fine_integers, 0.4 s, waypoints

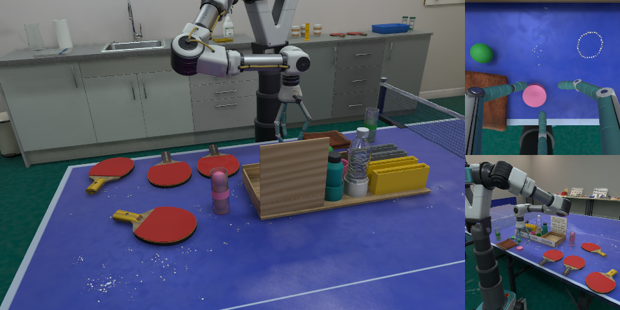R 297 -136 58, 0 0 -100, -76 -65 0, 66, tips 0 -39 199, 34 20 199, -34 20 199. Base. Camera 1212 -918 576, -78 45 -44, 52 85 -4
29672,-13586,5838,28479,-13209,-30,6564,0,-3924,19941,3399,1967,19938,-3386,1962,19941,0,0,0

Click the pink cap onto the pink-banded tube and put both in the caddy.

28272,-11082,3626,28499,-13218,-42,6605,0,-3946,19944,3442,1974,19942,-3370,2014,19947,-9,12,1
